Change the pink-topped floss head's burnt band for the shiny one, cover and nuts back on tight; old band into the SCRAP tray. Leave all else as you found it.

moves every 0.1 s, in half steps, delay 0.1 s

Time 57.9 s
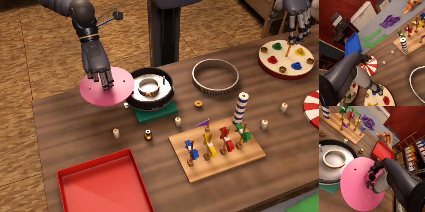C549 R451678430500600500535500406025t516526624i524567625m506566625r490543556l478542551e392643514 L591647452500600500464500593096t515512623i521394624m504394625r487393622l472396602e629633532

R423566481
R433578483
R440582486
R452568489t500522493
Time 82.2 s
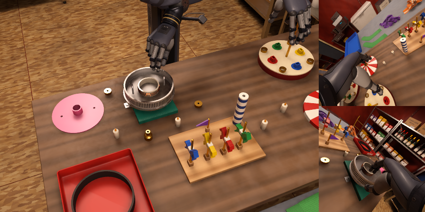C549 R497683457481592466458461418045t515516625i524577626m506577626r490540566l479539560e452608477 L591647452500600500464500593096t515512623i521394624m504394625r487393622l472396602e629633532

R433478470511478496500e362502552
R413492460513472495500e333528574
R405500457513470495500e318564591
R405504457513468495500e332602604
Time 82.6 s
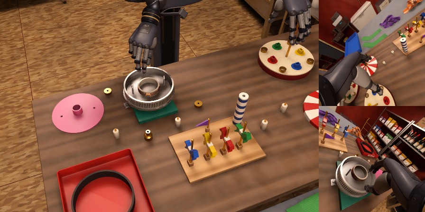C549 R482679450490595471472469409046t515516625i524577626m506577626r490540566l479539560e425609488 L591647452500600500464500593096t515512623i521394624m504394625r487393622l472396602e629633532

R408508456515468496500e359634608
R412512456514468498500e394658599
R410518457513468499500
R405524457513470501500
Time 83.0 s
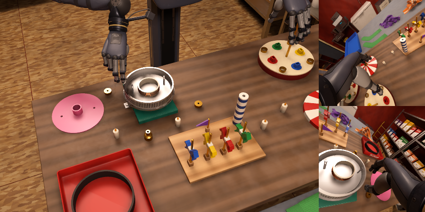C549 R463681441498598480493480402046t515516625i524577626m506577626r490540566l479539560e395635509 L591647452500600500464500593096t515512623i521394624m504394625r487393622l472396602e629633532

R408528456513470501500e475562559
R410530457514470502500e487528538
R410532457514470502500e492510523
R412534456512470503500
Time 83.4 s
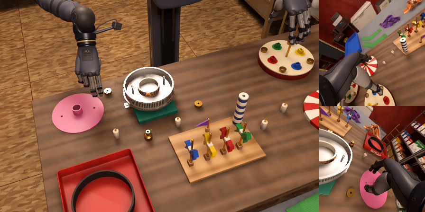C549 R444687432501600491515491402046t515516625i524577626m506577626r490540566l479539560e389651522 L591647452500600500464500593096t515512623i521394624m504394625r487393622l472396602e629633532

R421536460512472503500
R436534467509476504500
R459528479505486502500
R478520490501492503500
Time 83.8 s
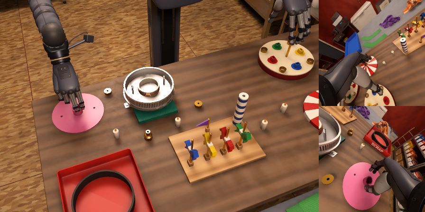C549 R428695425501600500533499406046t515516625i524577626m506577626r490540566l479539560e389649522 L591647452500600500464500593096t515512623i521394624m504394625r487393622l472396602e629633532

R492510499
hold
hold
hold
hold
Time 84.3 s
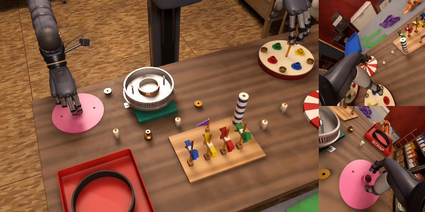C549 R426697424500600500535500406046t515516625i524577626m506577626r490540566l479539560e389649521 L591647452500600500464500593096t515512623i521394624m504394625r487393622l472396602e629633532

R502498501
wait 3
R500506500
R500514500
R502522501
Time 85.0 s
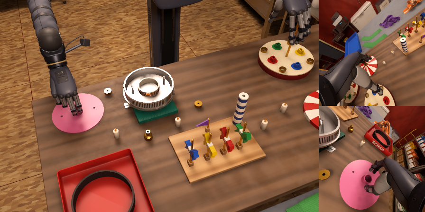C549 R426698424500600500535500406046t515516625i524577626m506577626r490540566l479539560e389649521 L591647452500600500464500593096t515512623i521394624m504394625r487393622l472396602e629633532

R502526501
R500524500502500501500
R500516500
R500508500
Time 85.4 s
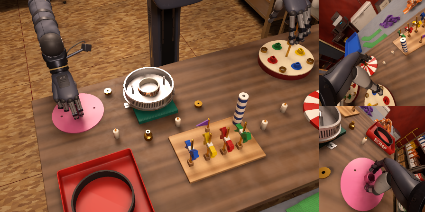C549 R426703424499600500535501406046t515516625i524577626m506577626r490540566l479539560e389649521 L591647452500600500464500593096t515512623i521394624m504394625r487393622l472396602e629633532

hold
R499500502
Rt500506500i500494500m500495500
Rt500514500i500487500m500487500
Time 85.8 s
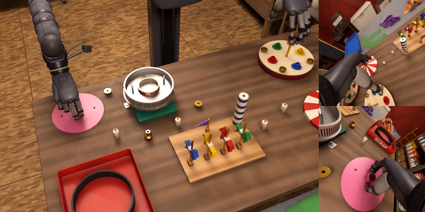C549 R426703424499600500535501406046t515516625i524577626m506577626r490540566l479539560e389649521 L591647452500600500464500593096t515512623i521394624m504394625r487393622l472396602e629633532

Rt500514500i500486500m500487500
Rt500511499i500493499m500494499
Rt500504499i499495499m500497499
Rt501514496i499492497m500494497r500500498l500501498
Rt502522493i498488496m499490496r500500497l501500497
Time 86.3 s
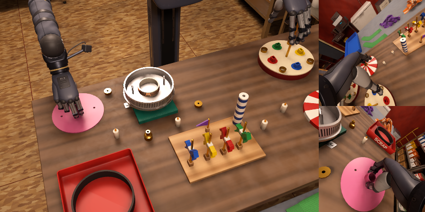C549 R426703424499600500535501406027t515525625i524567626m506567626r490540566l479539560e389649521 L591647452500600500464500593096t515512623i521394624m504394625r487393622l472396602e629633532

Rt503525492i498486496m499489496r500500497l501501497
Rt503520494i498488497m500491497r500500497l501501497
Rt502516495i498490497m500493497r500500497
Rr500500497l500500498
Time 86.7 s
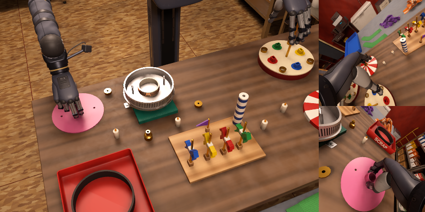C549 R426703424499600500535501406025t515526625i524567626m506567625r490540562l479540556e389649521 L591647452500600500464500593096t515512623i521394624m504394625r487393622l472396602e629633532

Rr500500497l500500498
Rl500500498
R502496501r500501497l500501498
R508486501
R518472504
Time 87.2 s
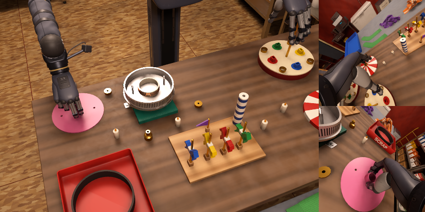C549 R426703424499600501535501406025t515526624i524566626m506566625r490540558l479541553e389649521 L591647452500600500464500593096t515512623i521394624m504394625r487393622l472396602e629633532

R533450509t502518496r499501499l500501499
R545430512t502519495
R553420513t503521494i499489497m500492497r500501499l500501499
R559420516t503523493i499487497m500491497r500501499
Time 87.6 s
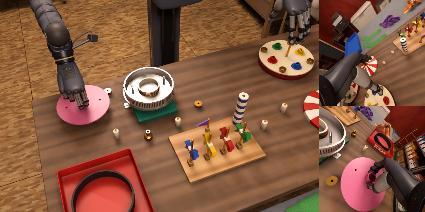C549 R434692426499600500535500406025t515526624i524567626m506566625r490541557l478542552e389648520 L591647452500600500464500593096t515512623i521394624m504394625r487393622l472396602e629633532

R567432517501498498500t503524492i498487496m500490496r500502499
R575444519
R582462522502498501500
R590476523
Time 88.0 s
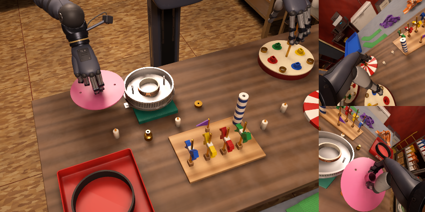C549 R449679430500600500536500407025t515527624i524567626m506566625r490543556l478542551e391644516 L591647452500600500464500593096t515512623i521394624m504394625r487393622l472396602e629633532

R595490523
R597496524500498500500
R596498526
R594498525
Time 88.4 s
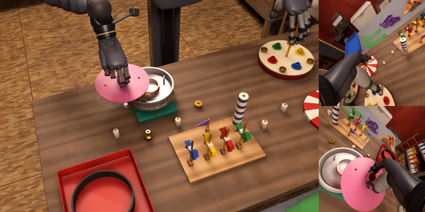C549 R469677434499600501537501407025t515527624i524567626m506566625r490543556l478542551e396638507 L591647452500600500464500593096t515512623i521394624m504394625r487393622l472396602e629633532

R584500523e537462457
R569504518501498498500
R543504511
R522506505
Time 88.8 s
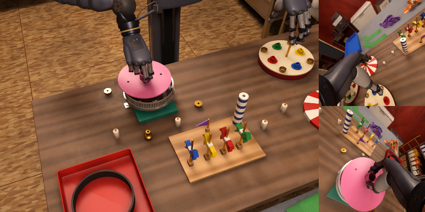C549 R486678438500600501538501407025t515527624i524567626m506566625r490543556l478542551e403631498 L591647452500600500464500593096t515512623i521394624m504394625r487393622l472396602e629633532

R507502503
hold
hold
R500498500
hold
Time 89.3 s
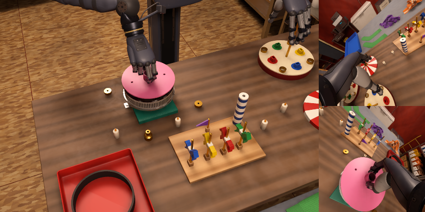C549 R487679439500600501538501407025t515527624i524567626m506566625r490543556l478542551e405630496 L591647452500600500464500593096t515512623i521394624m504394625r487393622l472396602e629633532

hold
hold
R497498501
hold
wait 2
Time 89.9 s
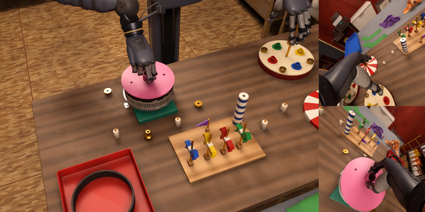C549 R487679439500600501538501407025t515527624i524567626m506566625r490543556l478542551e405630497 L591647452500600500464500593096t515512623i521394624m504394625r487393622l472396602e629633532

R502498501500498500500
R500500500499496497500
R500504500500496496500
R500506500
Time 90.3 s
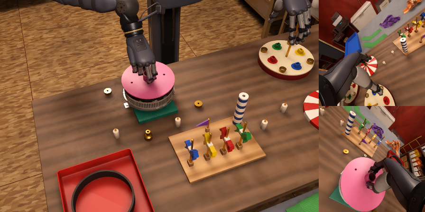C549 R487679439501600501539501408025t515527624i524567626m506566625r490543556l478542551e404630497 L591647452500600500464500593096t515512623i521394624m504394625r487393622l472396602e629633532

R500508500501498498500
R500508500
R500508500
R499506502
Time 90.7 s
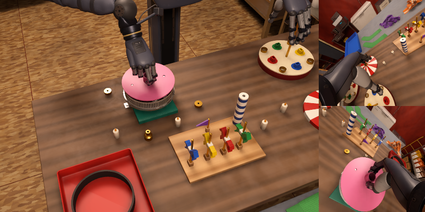C549 R487681438502600502541501409025t515527624i524567626m506566625r490543556l478542551e404632497 L591647452500600500464500593096t515512623i521394624m504394625r487393622l472396602e629633532

R499506502
R500508500
R500508500
R500506500
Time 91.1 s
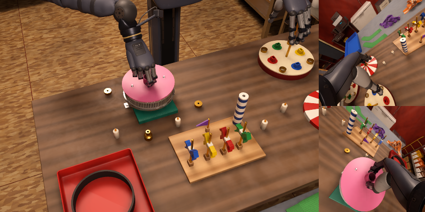C549 R487683438502600502541500409025t515527624i524567626m506566625r490543556l478542551e404632497 L591647452500600500464500593096t515512623i521394624m504394625r487393622l472396602e629633532

hold
hold
R501500503t501518495i499489497m500493498
Rt500506499i500496499m500498499
Rt500499500i500501500m500501500
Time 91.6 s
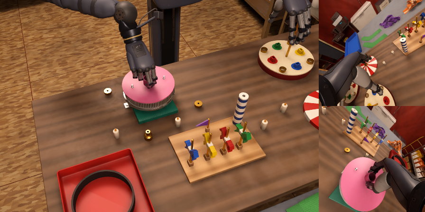C549 R487684438502600501541500409025t515526624i524567626m506566625r490543556l478542551e404632497 L591647452500600500464500593096t515512623i521394624m504394625r487393622l472396602e629633532

Rt500498500i499502500m500502500
Rt500497500i499503500m500503500
Rt500496500i500504500m500504500
Rt500494500i500507500m500507500r500498504l501498503
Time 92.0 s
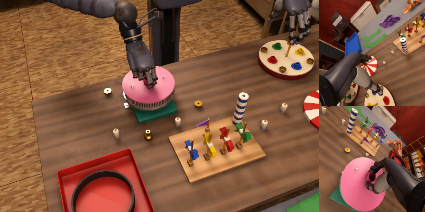C549 R487684439502600501541500409031t515523624i523570626m506569625r490543556l478542551e404632497 L591647452500600500464500593096t515512623i521394624m504394625r487393622l472396602e629633532

Ri500505500m500505500r500499503l500499503
Rr500498507l500499504
Rt500499500r500500504l500499502
Rr500500504l501498504
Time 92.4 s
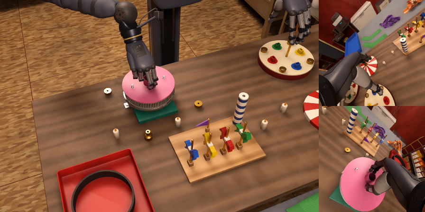C549 R487684439502600502541500409042t515518624i523576626m506575625r490541561l478541555e404632497 L591647452500600500464500593096t515512623i521394624m504394625r487393622l472396602e629633532

Rr500500502
Rr500500502l501499503
Rl500500502
Rr500499501
R500498500r500499501
R500490500
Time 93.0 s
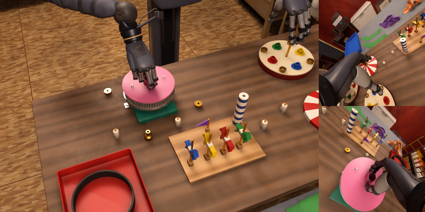C549 R487684439502600502541500409042t515518624i523576626m506575625r490541565l479539559e404632497 L591647452500600500464500593096t515512623i521394624m504394625r487393622l472396602e629633532

R500480500t500501500i500498500r500500501
R510466498t501506499i500495499m500497499r499500500
R524460495499500502500t500502500i500498500m500498500r500500501
R553472489499502502500t500507499i500496499m500496499r500500499l500500499
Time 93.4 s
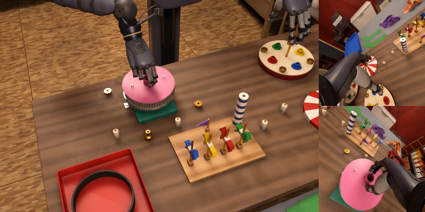C549 R488680438502600501541500409039t515519624i523574626m506574625r490540566l479539559e404631497 L591647452500600500464500593096t515512623i521394624m504394625r487393622l472396602e629633532

R580490483499504502500t500499500i500501500m500500501r501500500l501500500e566462446
R599510481499504502500e584458439
R604524479499504502500r500500501l500500501
R599540481499504502500
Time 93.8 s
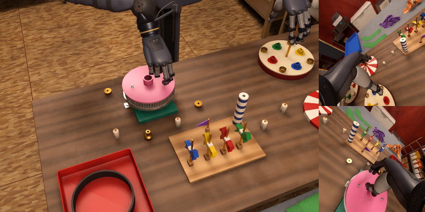C549 R503677435501600501539501408035t515522624i523572625m506573625r491540566l479539559e417624486 L591647452500600500464500593096t515512623i521394624m504394625r487393622l472396602e629633532

R589552483498504499500
R577566484498504499500
R565572488
R548558491e555518476
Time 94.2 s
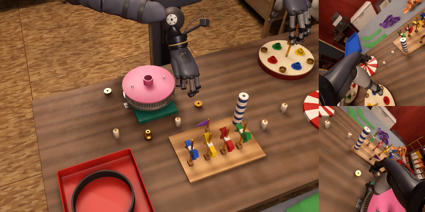C549 R522688431500600501536501407037t515521624i523573625m506573626r490540566l478539560e436624475 L591647452500600500464500593096t515512623i521394624m504394625r487393622l472396602e629633532

R531538494
R513516499498502499500
R502504501
R497500501500500500500
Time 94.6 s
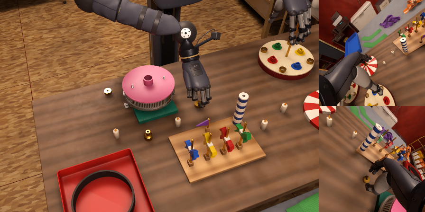C549 R530697430500600500535500406037t515521624i523573625m506573626r490540566l478539560e445627472 L591647452500600500464500593096t515512623i521394624m504394625r487393622l472396602e629633532

R498500499
hold
hold
R499506502
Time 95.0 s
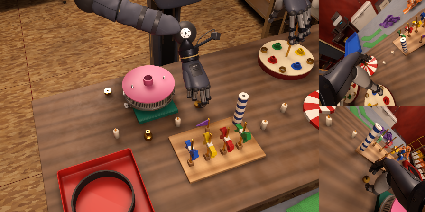C549 R530697429500600500535500406037t515521624i523573625m506573626r490540566l478539560e445627472 L591647452500600500464500593096t515512623i521394624m504394625r487393622l472396602e629633532

R499514502
R500526500
R501530498
R500528500
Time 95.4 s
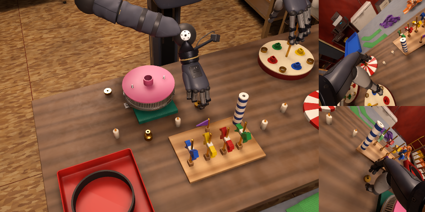C549 R530700430500600500535500406037t515521624i523573625m506573626r490540566l478539560e445629471 L591647452500600500464500593096t515512623i521394624m504394625r487393622l472396602e629633532

R499520502
hold
R500502500
R500500500
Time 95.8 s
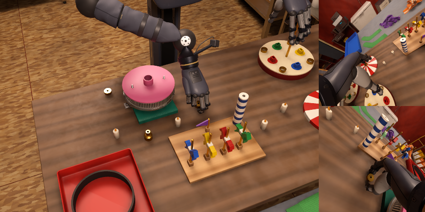C549 R530704430500600500535500406037t515521624i523573625m506573626r490540566l478539560e446631471 L591647452500600500464500593096t515512623i521394624m504394625r487393622l472396602e629633532

Rt500508500i500492500m500491499
Rt500511500i500488500m500487499
Rt500511501i500489500m500489500
Rt500503500m500495500
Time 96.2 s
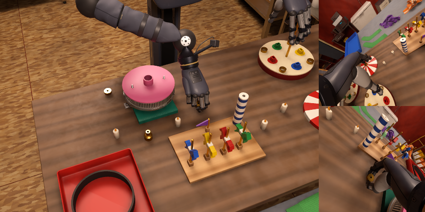C549 R530705430500600500535500406021t515528624i523564626m506564625r490540566l478539560e446631471 L591647452500600500464500593096t515512623i521394624m504394625r487393622l472396602e629633532

Rt500503499i500499499m500499499
Rt501511496i499496498m499495497r500500497l501500498
Rt502519494i499493497m499492496
Rt502519494i499492497m499491496r500500497l501500497
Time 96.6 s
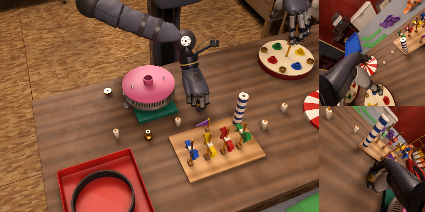C549 R530705430500600500535500406019t515529624i523563625m506563625r490540565l479539559e446631471 L591647452500600500464500593096t515512623i521394624m504394625r487393622l472396602e629633532

Rt501519494i499490497m500490496r500500497l501500497
Rr500500497
Rr500500497l500500498
Ri498491498r500500497l500500498
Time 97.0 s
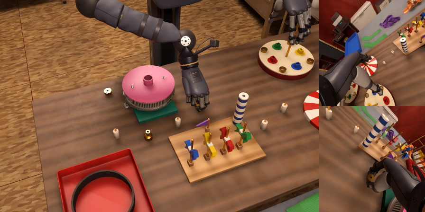C549 R530705430500600500535500406018t515529624i524562625m506563625r490540561l479539556e446631471 L591647452500600500464500593096t515512623i521394624m504394625r487393622l472396602e629633532

hold
R500494500r500501497l500501498
R500486500
R497472503
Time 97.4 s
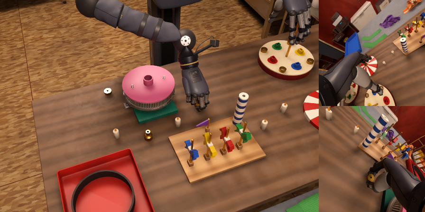C549 R530704429500600500535500406018t515529624i523562626m506563625r491541558l479540553e445631471 L591647452500600500464500593096t515512623i521394624m504394625r487393622l472396602e629633532

R490458507i499491497r499501499l500501499e485476509
R478442510e474468514
R464434517e460466521
R452432524r500501499l500501499
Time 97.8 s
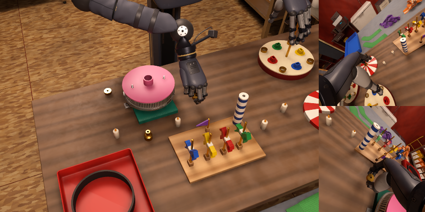C549 R526694431500600500535500406018t515529624i524562625m506563625r490542557l478541552e442627473 L591647452500600500464500593096t515512623i521394624m504394625r487393622l472396602e629633532

R444434527
R436444530
R430456534
R430472534
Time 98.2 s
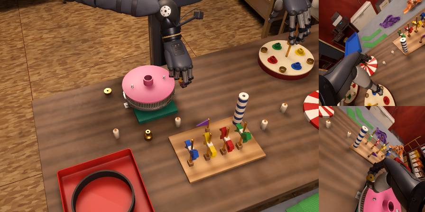C549 R514681437500600500535500406018t515529624i524562625m506563625r490542556l478542551e429622479 L591647452500600500464500593096t515512623i521394624m504394625r487393622l472396602e629633532

R433488531
R450500523e455508532
R472506514
R489506506
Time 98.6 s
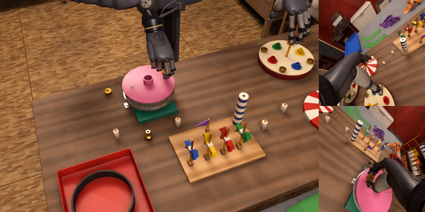C549 R501679443500600500535500406018t515529624i524562625m506563625r490542556l478542551e415624488 L591647452500600500464500593096t515512623i521394624m504394625r487393622l472396602e629633532

hold
hold
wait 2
R502502501
R503504499
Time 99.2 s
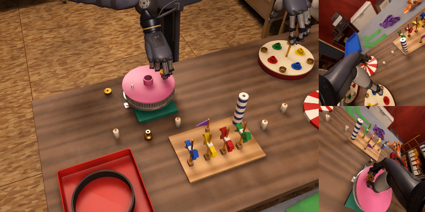C549 R501680444500600500535500406018t515529624i524562625m506563625r490542556l478542551e414625489 L591647452500600500464500593096t515512623i521394624m504394625r487393622l472396602e629633532

R501508498
R500508500
R499510502
R499510502
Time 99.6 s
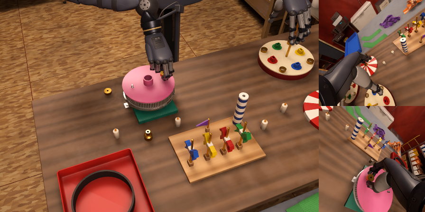C549 R501681443500600500535500406018t515529624i524562625m506563625r490542556l478542551e414625489 L591647452500600500464500593096t515512623i521394624m504394625r487393622l472396602e629633532

R500508500
R500506500
hold
hold
